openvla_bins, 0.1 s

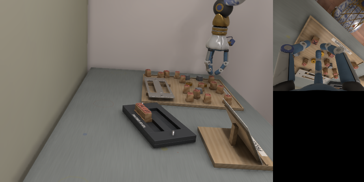R 318 -83 1192, -7 95 31, 9 32 -94, 25, tips 0 -34 146, 12 7 147, -12 7 147. Base. Camera 347, 6 -94 -32

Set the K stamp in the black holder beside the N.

128 129 129 128 127 128 45 128 128 128 128 128 128 128 128 128 128 128 128
